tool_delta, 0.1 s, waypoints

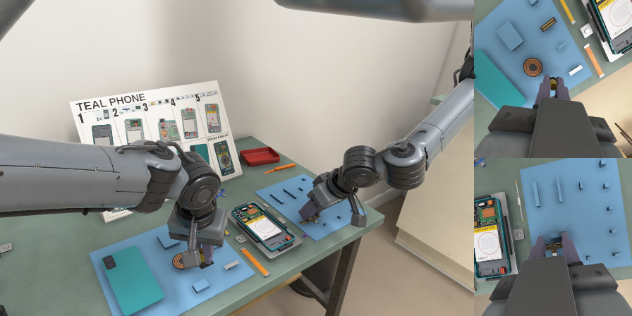R 207 499 660, -28 87 41, 82 0 57, 35. L -49 464 467, 5 97 25, 98 0 -18, 14. Base. Camera 521, 2 47 88, 100 -4 0

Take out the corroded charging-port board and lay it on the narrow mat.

R498500503500499500494 L499500500501500500486 B500500500
